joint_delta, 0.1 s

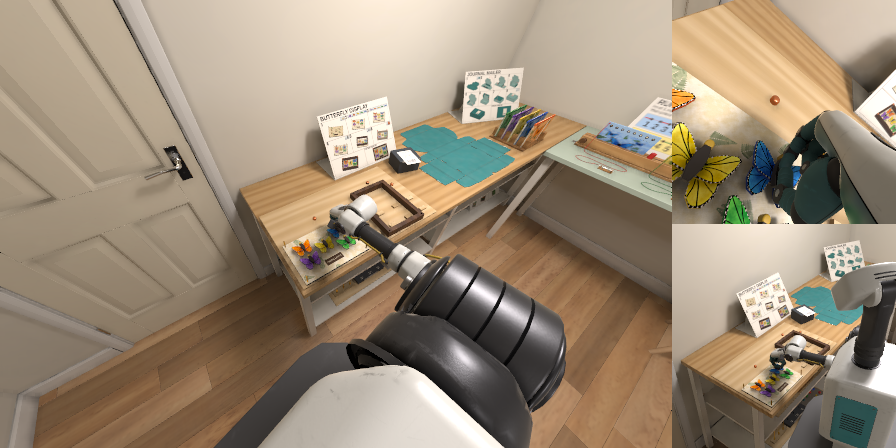R joints 1 37 85 29 -48 12, 450 -487 40, 4 -1 -100, 98 -21 4, 0, tips 16 41 105, 20 50 106, 6 45 63, -10 43 56, -22 42 51. Torso joints 438. Base. Head -46 49. Camera 44 -60 739, 46 -47 -75, -72 -70 0

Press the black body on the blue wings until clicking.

R486514526500488520500t504519488i504483488m500500500r500499501l500500500 B500500500
